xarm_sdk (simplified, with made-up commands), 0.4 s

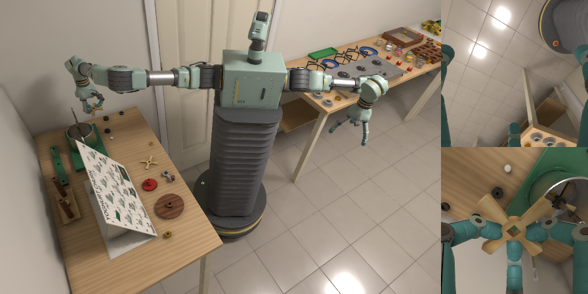R 50 -761 194, 0 0 -100, 50 -87 0, 15, tips 0 -22 132, 17 11 132, -4 3 131. L 241 441 286, 1 0 -100, 0 -100 0, 142, tips 0 82 147, 71 -41 147, -71 -41 147. Base. Camera 1122 -224 1113, -68 7 -73, 3 100 7
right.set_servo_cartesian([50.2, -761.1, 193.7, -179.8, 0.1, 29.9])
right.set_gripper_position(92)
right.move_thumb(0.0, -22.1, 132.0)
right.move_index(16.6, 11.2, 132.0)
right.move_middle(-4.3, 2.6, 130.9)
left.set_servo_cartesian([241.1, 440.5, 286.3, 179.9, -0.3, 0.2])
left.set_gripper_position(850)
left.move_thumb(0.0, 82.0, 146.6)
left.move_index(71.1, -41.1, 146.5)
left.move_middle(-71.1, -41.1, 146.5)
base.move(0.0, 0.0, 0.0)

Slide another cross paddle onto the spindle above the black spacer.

right.set_servo_cartesian([112.1, -816.5, 230.9, -179.8, 0.0, 41.1])
right.set_gripper_position(3)
right.move_thumb(0.0, -14.3, 128.4)
right.move_index(7.5, 3.5, 125.4)
right.move_middle(2.7, 0.0, 125.9)
left.set_servo_cartesian([240.8, 440.5, 286.5, 180.0, -0.3, 0.2])
